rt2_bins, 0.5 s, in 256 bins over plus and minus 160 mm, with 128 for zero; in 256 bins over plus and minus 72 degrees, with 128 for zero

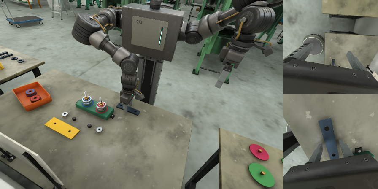R 448 1 22, 0 0 -100, 99 -11 0, 55. L 440 389 338, 0 0 -100, 96 -28 0, 110. Base. Camera 981 189 612, -74 -16 -65, -29 95 10

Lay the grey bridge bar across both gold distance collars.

0 128 128 123 128 128 128 221 128 128 128 128 128 128 0 128 128 128
